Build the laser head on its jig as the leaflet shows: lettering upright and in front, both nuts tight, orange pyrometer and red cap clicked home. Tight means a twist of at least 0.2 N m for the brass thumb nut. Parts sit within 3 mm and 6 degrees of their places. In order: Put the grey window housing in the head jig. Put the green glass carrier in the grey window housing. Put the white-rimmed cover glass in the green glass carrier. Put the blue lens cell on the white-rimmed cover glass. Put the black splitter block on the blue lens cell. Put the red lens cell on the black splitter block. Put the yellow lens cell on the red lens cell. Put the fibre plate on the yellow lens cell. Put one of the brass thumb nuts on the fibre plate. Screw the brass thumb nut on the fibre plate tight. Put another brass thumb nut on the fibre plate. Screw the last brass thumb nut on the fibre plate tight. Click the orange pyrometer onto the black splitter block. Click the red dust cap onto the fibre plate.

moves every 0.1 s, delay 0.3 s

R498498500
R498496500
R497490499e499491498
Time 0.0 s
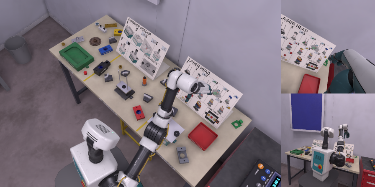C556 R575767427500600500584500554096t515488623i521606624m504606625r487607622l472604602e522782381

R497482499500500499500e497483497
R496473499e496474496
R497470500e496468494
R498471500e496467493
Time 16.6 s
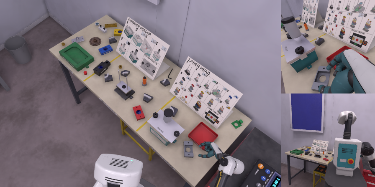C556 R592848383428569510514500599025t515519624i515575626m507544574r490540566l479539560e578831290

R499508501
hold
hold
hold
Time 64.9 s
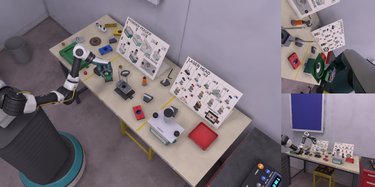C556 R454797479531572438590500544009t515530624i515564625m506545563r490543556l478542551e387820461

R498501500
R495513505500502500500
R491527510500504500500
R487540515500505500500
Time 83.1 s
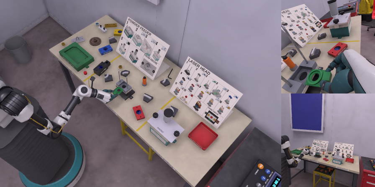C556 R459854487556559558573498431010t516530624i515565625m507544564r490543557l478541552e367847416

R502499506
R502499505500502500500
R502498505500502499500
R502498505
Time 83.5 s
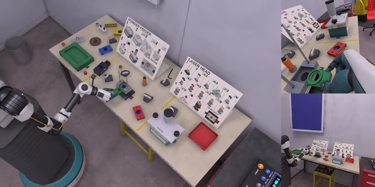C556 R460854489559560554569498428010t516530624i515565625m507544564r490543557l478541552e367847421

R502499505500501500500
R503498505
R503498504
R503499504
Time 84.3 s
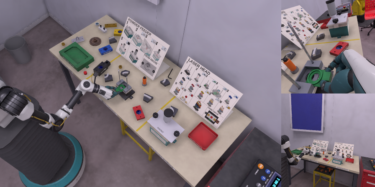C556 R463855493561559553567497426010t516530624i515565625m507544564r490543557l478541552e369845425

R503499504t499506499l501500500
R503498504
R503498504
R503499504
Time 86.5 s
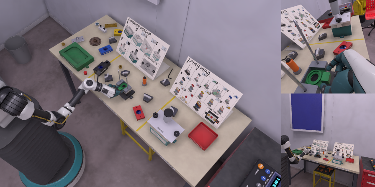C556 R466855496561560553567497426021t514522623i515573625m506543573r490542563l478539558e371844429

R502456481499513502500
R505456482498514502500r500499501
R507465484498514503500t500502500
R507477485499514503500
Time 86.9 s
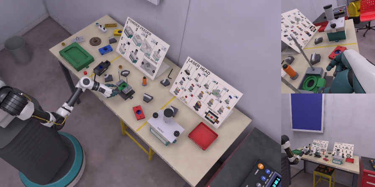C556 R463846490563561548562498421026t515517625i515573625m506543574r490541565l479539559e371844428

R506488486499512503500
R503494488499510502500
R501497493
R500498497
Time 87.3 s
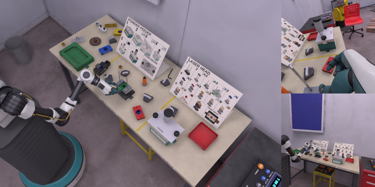C556 R467833482569564533544499410022t515521625i515573625m506543574r490540566l479539559e379839434

hold
hold
hold
B501503501
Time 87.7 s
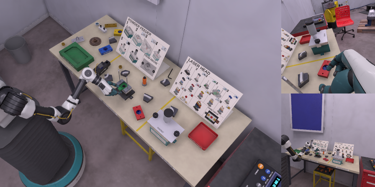C556 R468832479570566528538498407022t515521625i515573625m506543574r490540566l479539559e380839435

B504510502
B507521505
B511532507
B514540509
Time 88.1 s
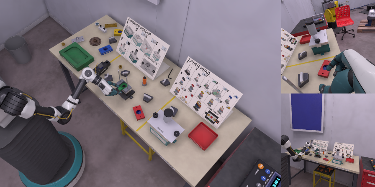C556 R467832481570566528538499408022t515521625i515573625m506543574r490540566l479539559e379839437

B517547511
B519555513
B521559514
B521561515
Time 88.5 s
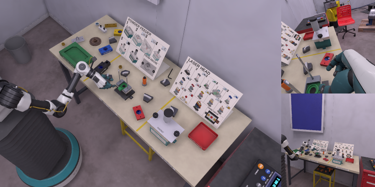C556 R455832496570565529540498409022t515521625i515573625m506543574r490540566l479539559e370839447

B521562515
B521561514
B521559514
B519554513
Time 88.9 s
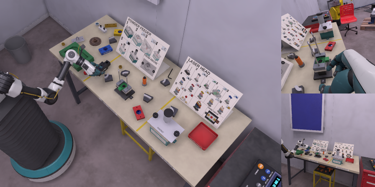C556 R434832523568566532544498410022t515521625i515573625m506543574r490540566l479539559e352839470

B516547511
B514540510
B511531508
B508522505
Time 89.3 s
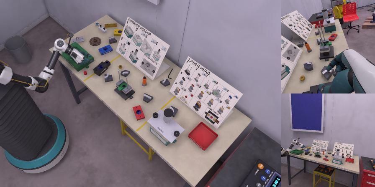C556 R410832550567566535548498412022t515521625i515573625m506543574r490540566l479539559e328839495

B504511502
B502503501
B505501501
B510504502
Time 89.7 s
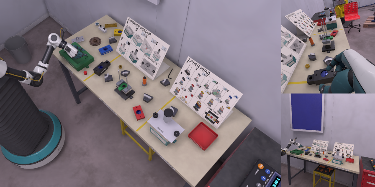C556 R400832560566565536550498413022t515521625i515573625m506543574r490540566l479539559e320839504

B516507503
B521509503
B526511504
B531513506
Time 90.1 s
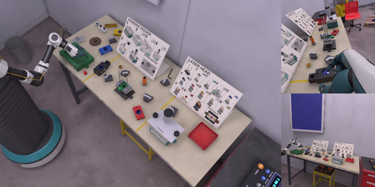C556 R401832564566566537550499414022t515521625i515573625m506543574r490540566l479539559e320839509

B534515506
B538516507
B541517507
B544519508
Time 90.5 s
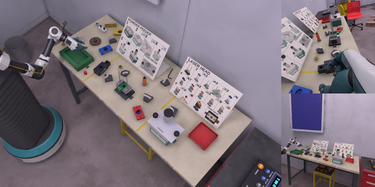C556 R399832579565565538551498414022t515521625i515573625m506543574r490540566l479539559e319839520

B546520508
B548520509
B549521509
B549522509
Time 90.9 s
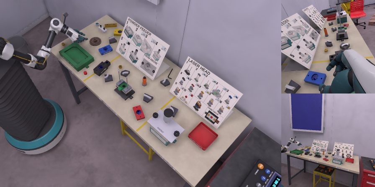C556 R397832602564566539553498415022t515521625i515573625m506543574r490540566l479539559e318839541

B550522509
B549521509
B548520509
B546520508
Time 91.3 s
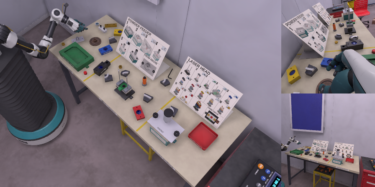C556 R392832634563566541556498417022t515521625i515573625m506543574r490540566l479539559e315839573

B543519508
B541517508
B539516507
B534515506
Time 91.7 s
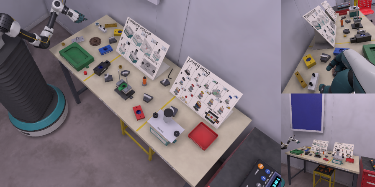C556 R388832657562566543558498418022t515521625i515573625m506543574r490540566l479539559e313839591

B530513505
B525510505
B521509504
R499498498 B516507503
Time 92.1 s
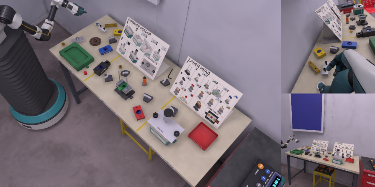C556 R384832678561566544559498420022t515521625i515573625m506543574r490540566l479539559e310839611

B511504502
B505502501
hold
hold
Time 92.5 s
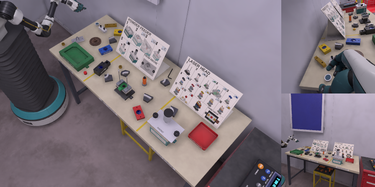C556 R382832689561566545560498420022t515521625i515573625m506543574r490540566l479539559e309839623

hold
hold
R499499500500501500500t500498500i500502501
R503498496500505501500t500494500i500506501
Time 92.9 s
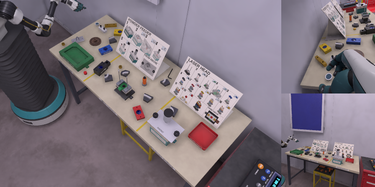C556 R382832688561566545560498420022t515521625i515573625m506543574r490540566l479539559e308839623

R508500491499511502500i500505500
R511511487499515503500
R512524485499516504500
R511537485499514503500
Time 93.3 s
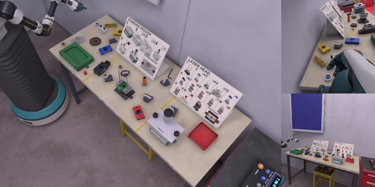C556 R383832688562566542557499418027t515518625i515576626m506543574r490540566l479539559e309838624

R509543487499512503500
R507545488499510502500
R506539490500509502500
R505533492500507502500
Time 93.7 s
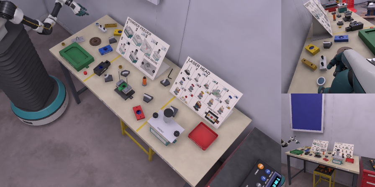C556 R388846681566570526537500407030t515515625i515578625m506544574r490540566l479539559e312836625

R504526494500505501500
R502515496500503501500
hold
hold
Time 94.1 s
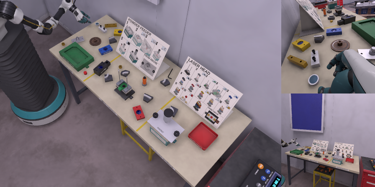C556 R391860678567572519528500404030t515515625i515578625m506544574r490540566l479539559e312836626

hold
hold
hold
R499497499
hold
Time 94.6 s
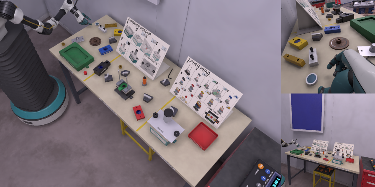C556 R392863677567572518526500403030t515515625i515578625m506544574r490540566l479539559e312836626

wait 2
R511504503
R523509506
R527512508
R523513507
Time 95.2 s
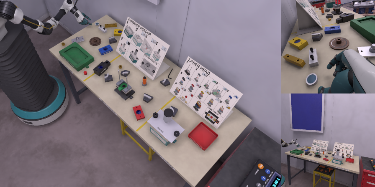C556 R392863677567572518526500403030t515515625i515578625m506544574r490540566l479539559e313835627

R516513504
R509511502
R503506500
hold
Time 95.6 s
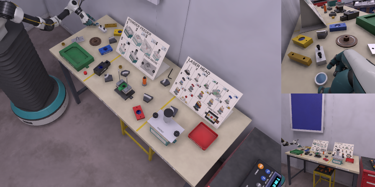C556 R402869681567572518526500403030t515515625i515578625m506544574r490540566l479539559e317829634

hold
hold
Rt500507500i500495500
hold
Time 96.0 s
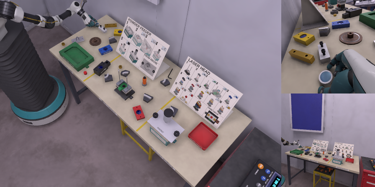C556 R404871681567572518526500403030t515515625i515578625m506544574r490540566l479539559e317828635

Rt500507500
Rt500505500i500496500
Rt500504500i500496500
Rt500504500i500496500
Rt500501500i500499500
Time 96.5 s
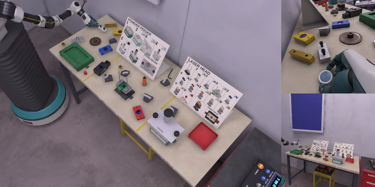C556 R404871681567572518526500403021t515522625i515574625m506543574r490540566l479539559e317828635

Rt500505498i500495499m500500498r500500498l500500499
Rt500506498m500500497r500500497l501500497
Rt500507499i500493499m500500497
Rt500506499m500500497r500500497
Rm500500497r500500497l500500498
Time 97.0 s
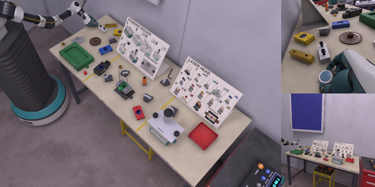C556 R404871681567572518526500403018t515525624i515571625m506544573r490540565l479539558e317828635

Rm500500497l500500498
R498496499m500500497r500501498l500501498
R499487499
R499475500500498500500
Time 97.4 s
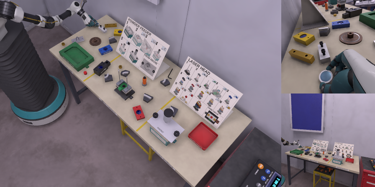C556 R404871681567572518526500403017t515525624i515571625m506544569r490540561l479539555e317828635

R501461501500495500500m500501499r499501499l500501499
R502452502500491499500
R503449502500488499500
R502453503500488500500
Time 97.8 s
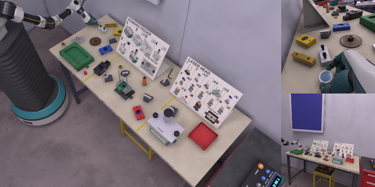C556 R404863681566572520529500404018t515525624i515571625m506544567r490541560l479540554e318829632

R503459502500489500500
R502466502500491500500
R501479501
R499491501500498499500
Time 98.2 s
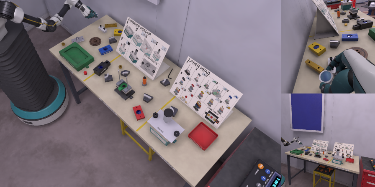C556 R405845683562572531544500410018t515525624i515571625m506544566r490541559l478541554e322830626

R499497500
hold
hold
hold
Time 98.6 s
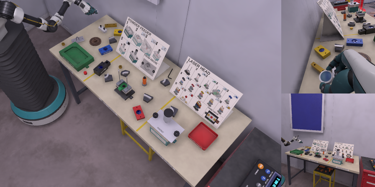C556 R406840684561572533548500412018t515525624i515571625m506544566r490541559l478541554e324830625

hold
B495498497
B486496491
B477493485
B468490480
B459487475
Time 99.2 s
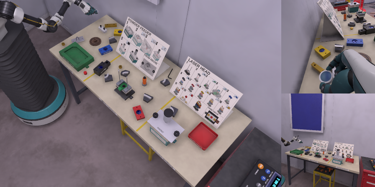C556 R406840683561572533548499412018t515525624i515571625m506544566r490541559l478541554e324830624

B454486471
B450485468
B447485466
B446485466
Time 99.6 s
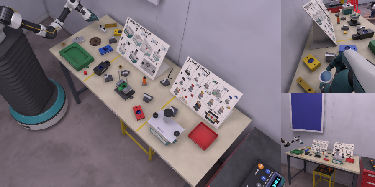C556 R412840653564572529542500409018t515525624i515571625m506544566r490541559l478541554e326830596

B448485467
B451485469
B456487472
B463489476
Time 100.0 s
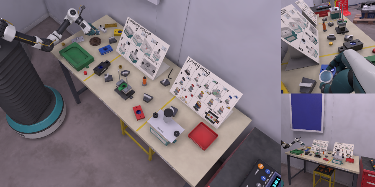C556 R417840611566572522532500405018t515525624i515571625m506544566r490541559l478541554e325830564

B471491481
B480494487
B490497494
B498497496
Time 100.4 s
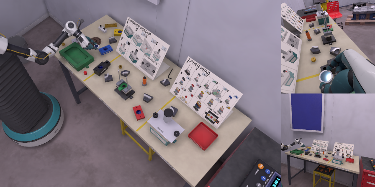C556 R418839576568571517524500403018t515525624i515571625m506544566r490541559l478541554e323830540

B500491492
B498483485
B496474477
B494467470
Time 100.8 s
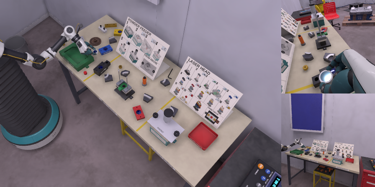C556 R418839569568571515522500403018t515525624i515571625m506544566r490541559l478541554e324830535

B493463466
B493459463
B493458462
B493460462
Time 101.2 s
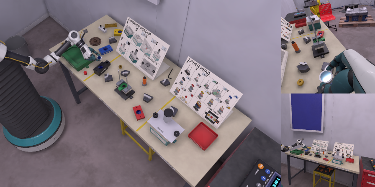C556 R428840550569572511516500401018t515525624i515571625m506544566r490541559l478541554e331830523

B494462464
R497497500500500500500 B495466468
R497497501 B495471474
B496479481
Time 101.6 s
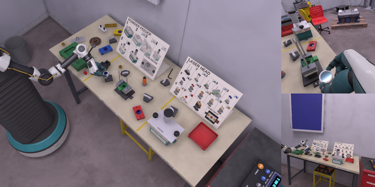C556 R444840511570572502503500400018t515525624i515571625m506544566r490541559l478541554e345830494

B498487488
hold
hold
hold
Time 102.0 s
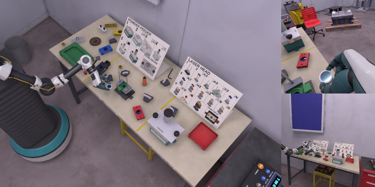C556 R450840488569572497496500400018t515525624i515571625m506544566r490541559l478541554e349830481

R500499499
hold
hold
hold
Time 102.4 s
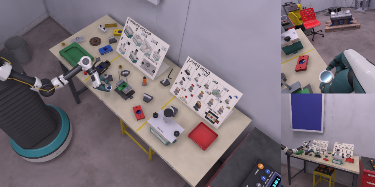C556 R450839488570572497496500400018t515525624i515571625m506544566r490541559l478541554e349830481

hold
hold
hold
hold
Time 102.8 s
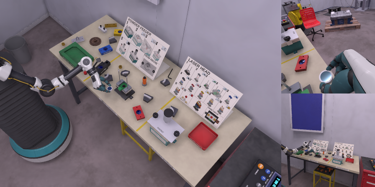C556 R450840487569572497495500400018t515525624i515571625m506544566r490541559l478541554e350830481

R502484499500495500500
R505473499500489500500
R507474500501484500500
R507486501500482500500
